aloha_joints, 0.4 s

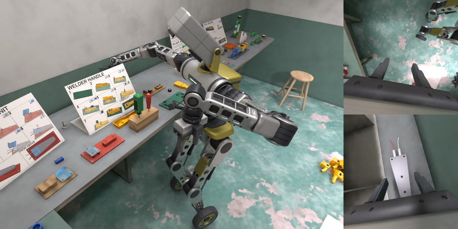R joints 65 83 -89 59 -49 52 -68, 427 -605 62, 46 23 -86, 43 -90 -1, 70. L joints 143 72 -118 115 -66 105 -39, 340 330 318, 0 0 -100, -99 -16 0, 60. Torso joints 433. Base. Camera 693 806 883, -40 -70 -59, -88 46 6
[2.493, 1.264, -2.059, 2.003, -1.160, 1.825, -0.685, 0.55, 1.126, 1.457, -1.546, 1.033, -0.849, 0.914, -1.182, 0.64, 0.433, 0.000, 0.000, 0.000]

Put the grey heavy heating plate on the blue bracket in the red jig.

[2.493, 1.263, -2.059, 2.003, -1.160, 1.825, -0.685, 0.55, 1.122, 1.445, -1.547, 1.026, -0.852, 0.905, -1.180, 0.64, 0.433, 0.000, 0.000, 0.000]
